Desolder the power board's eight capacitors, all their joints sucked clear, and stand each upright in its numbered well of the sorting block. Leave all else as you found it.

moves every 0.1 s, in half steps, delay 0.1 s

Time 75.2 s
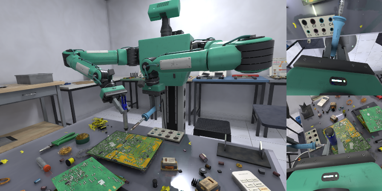C513 R480551393554564445429499430020e386488485 L512555419507600507430500571020e588497368

R504508505 L462446439e493468498
L459452449e485474499
R501500502 L460460459e477476500
L465476472e473488503
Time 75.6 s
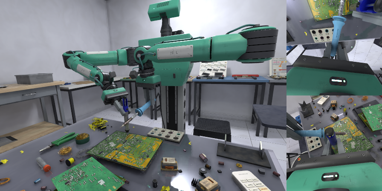C513 R480552394554564445429499430020e386490486 L503544406507599507430500571020e585490368

L472492486e475498502
L479498501
L487498511
L494498508
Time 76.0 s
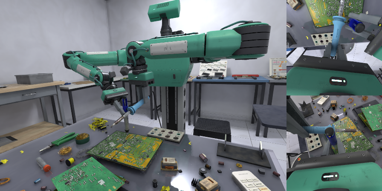C513 R480552394554564445429499430020e386490486 L497543404507599507430500571020e581489369

L499498504
hold
hold
hold
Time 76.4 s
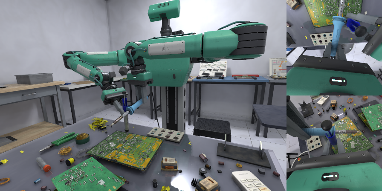C513 R480552394554564445429499430020e386490486 L497543404507600507429500571020e580489369

R504496501 L503474490
R504492501 L500450477
R502488499 L491438467
R499488498 L479434463
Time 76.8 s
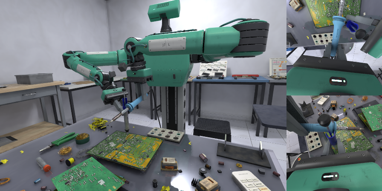C513 R480551394554564445429499430020e386489486 L496536401507600507430500571020e581485369

R497488497e502482495 L462426458
R496488495 L450426458
R499490496 L442446473
L445476494
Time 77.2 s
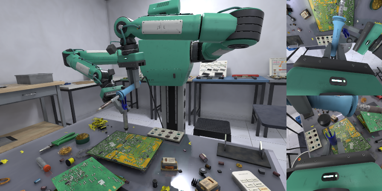C513 R479549393554564445429499430020e386486485 L487521392507599507430500571020e572478371

L465506502
L489532504
L501546504
L503548503
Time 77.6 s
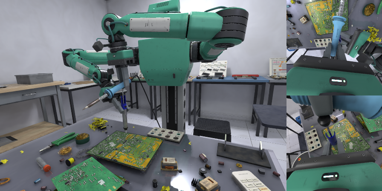C513 R479549393554564445429499430020e386486485 L480524391507600507430500571020e568481371

L503546503
L503544503
L503530503
R504486501
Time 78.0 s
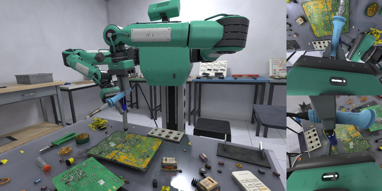C513 R479551393553565446429500430020e386487485 L480531391506600507430499571020e568484371

hold
hold
L503514503
L503512503
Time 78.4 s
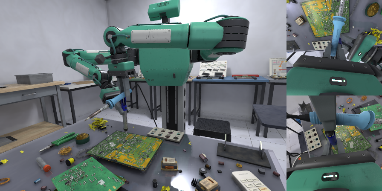C513 R479551393553565446429500430020e386487485 L480531391506600507430499571020e568484371

L505498502
L507484502e498488501
L515480499e508482499
R504494501 L526478495e518490496
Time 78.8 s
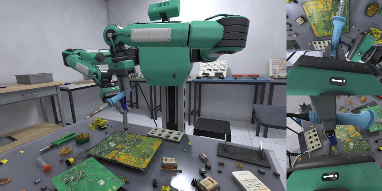C513 R479549393554564445429499430020e386486485 L481529391507600507430500571020e569482371

R506498500 L542482492e533496493
R508498499 L553488494
R514498497 L565496509
R518494496 L570502526
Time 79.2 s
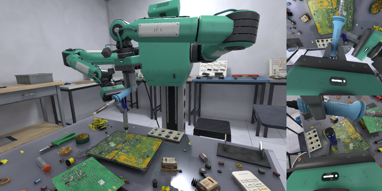C513 R480549392554564445429499430020e386487484 L490527390507600507430500571020e579481369

R520494495 L576512535
R521496495 L573522540
R523498494 L571536545
R523498494 L565548547
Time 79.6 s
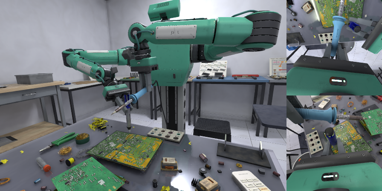C513 R484548391554564445429499430020e388488480 L506531398507600506430500571020e592485368

R521502493 L560558551e540528499
R519504493 L555566555
R520504495 L549570555
R518504496 L540570554
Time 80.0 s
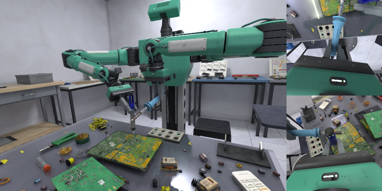C513 R489549389554564445429499430020e390490477 L518545409507600507430500571020e600492368

R512502498 L528560550
R508502499 L516552545
L504540537
R502498499 L498530526
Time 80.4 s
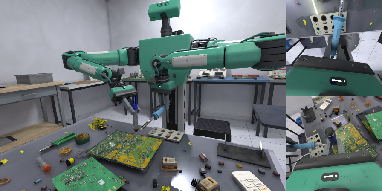C513 R491550388554564445429499430020e391491475 L523558420507600507430500571020e598501369

R503498501 L495522516
L494514508
L495506504
L499500503
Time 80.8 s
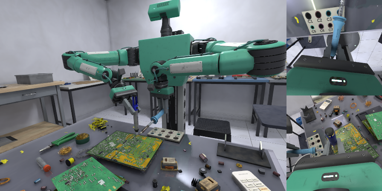C513 R491550388554564445429499430020e391491475 L522563422507600507430500571020e596503369

hold
hold
hold
hold
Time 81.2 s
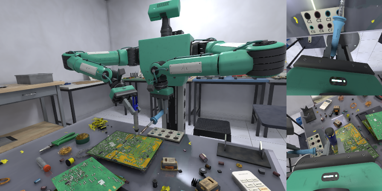C513 R491550388554564445429499430020e391491475 L522563422507600507430500571020e596503369

L499502503
L497506503
L499506503
L503504501
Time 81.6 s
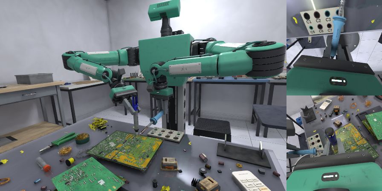C513 R491550388554564445429499430020e391491475 L521564423507600507430500571020e595504369

hold
hold
hold
hold
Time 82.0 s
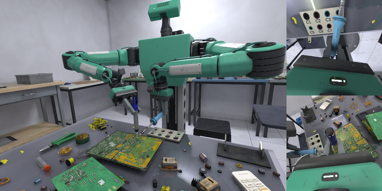C513 R491550388554564445429499430020e391491475 L521564423507600507430500571020e596504369

hold
hold
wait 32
L503496501
L512476485
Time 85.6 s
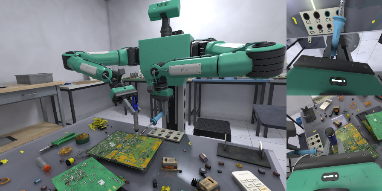C513 R491550388554564445429499430020e391491475 L521564423507600507430500571020e596504369

R503500501 L520456466e537464498
R506506504 L509446452e537456496
R510512509 L491444442
R507510508 L474444437
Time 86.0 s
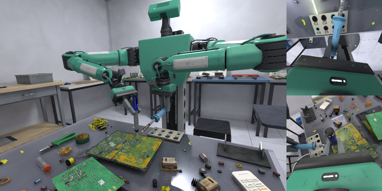C513 R492551389553564445429499430020e391493475 L523555414507600507430500571020e602496369

R501506504 L462446439
R501504502 L456452447
R501502502 L458460457
L465476472
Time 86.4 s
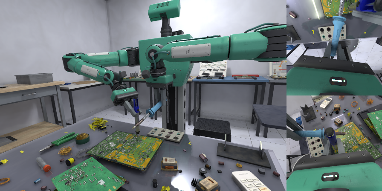C513 R492552389554564445429499430020e391494475 L515544401507599507430500571020e598490368

L473492488
L480498503
L484498510
L493498509
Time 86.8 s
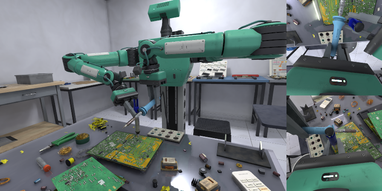C513 R492552389554564445429499430020e391494475 L509543399507600507430500571020e594490368

R503500501
hold
hold
hold
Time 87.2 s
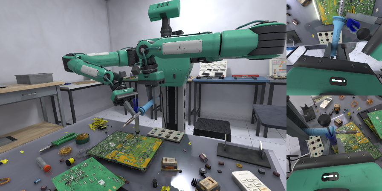C513 R492552389554564445429499430020e391494475 L509543400507600507429501571020e593490368

R503496501 L501474491
R503494501 L499450479
R502490499 L491436469e496464501
R499486498 L479432463e482462502
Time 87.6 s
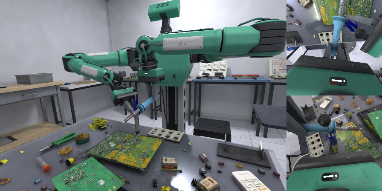C513 R492552389554564445429499430020e391494475 L508536396507600507430500571020e594485368

R497486497 L460426459e465460504
R496488495 L447424457
R497490497 L440442474
L443472494
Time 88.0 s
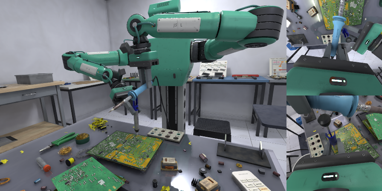C513 R491549388554564445429499430020e391491475 L498520387507599507430500571020e584477369

L465508504
L489532504
L501546502
L503548503
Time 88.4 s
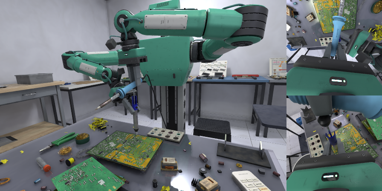C513 R491549388554564445429499430020e391491475 L492523387507600507430500571020e580480369

L503548503
L501542504
R503490501 L501530504
hold
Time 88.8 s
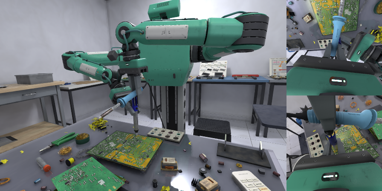C513 R491550388553564445429499430020e391492475 L492531387506600507430500571020e580484369

hold
hold
hold
hold
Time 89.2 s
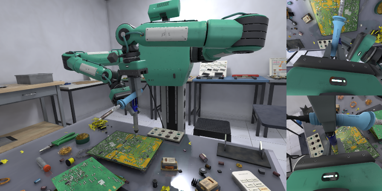C513 R491551388553564445429500430020e391492475 L492531387506600507430499571020e580484369

hold
hold
hold
hold
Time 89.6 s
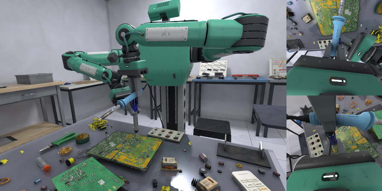C513 R491551388553564445429500430020e391492475 L492531387506600507430499571020e580484369

hold
hold
hold
hold
L505496502
